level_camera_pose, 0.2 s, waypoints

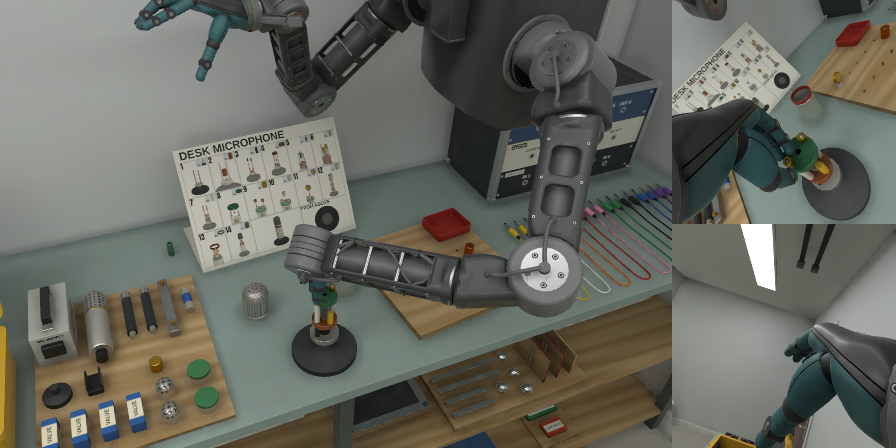R -251 380 926, -57 57 -59, -59 -79 -19, 96, tips 15 -12 123, 21 106 124, 4 106 125, -13 107 122. L -22 822 826, -1 100 0, 5 0 -100, 17, tips 15 -30 125, 24 -63 125, 6 -63 125, -10 -40 66. Base. Camera 1009, 1 62 78, 100 -2 0
R437595482443557441441421481096t500500500i500500500m500500500r500500500 L495706456499600500505500400017t500500500i500500500m500500500r500500500 B500500500

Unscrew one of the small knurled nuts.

L495705457500600500425500434017t500501500m500499500
